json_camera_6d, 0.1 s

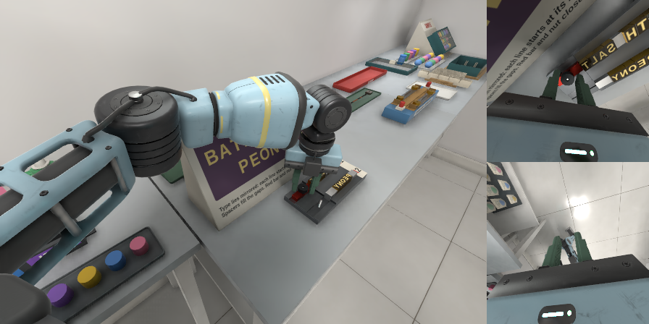R 437 205 156, -2 76 65, 63 51 -58, 26. L 147 61 547, -1 76 65, 98 14 -15, 31. Base. Head 21 40. Camera 1241, 0 -76 -65
{"right": {"position": [0.437, 0.205, 0.156], "rotation": [0.773, -0.405, 0.489, 0.634, 0.511, -0.580], "gripper": 0.026}, "left": {"position": [0.147, 0.061, 0.547], "rotation": [0.201, -0.633, 0.748, 0.980, 0.138, -0.146], "gripper": 0.031}, "base": [0.000, 0.000, 0.000], "head": [0.367, 0.705]}

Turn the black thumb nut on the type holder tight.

{"right": {"position": [0.437, 0.204, 0.156], "rotation": [0.773, -0.405, 0.488, 0.634, 0.511, -0.580], "gripper": 0.026}, "left": {"position": [0.147, 0.061, 0.546], "rotation": [-0.266, -0.623, 0.736, 0.964, -0.164, 0.209], "gripper": 0.031}, "base": [0.000, 0.000, 0.000], "head": [0.366, 0.705]}
